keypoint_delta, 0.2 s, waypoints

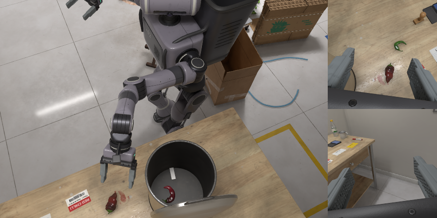R -396 949 1047, -61 15 -78, -79 -13 59, 94. L -149 958 256, -12 75 -65, -98 2 20, 85. Camera 1320, 1 87 48, 100 -1 0

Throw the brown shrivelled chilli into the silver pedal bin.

R500500500 L478547504497498503496498497
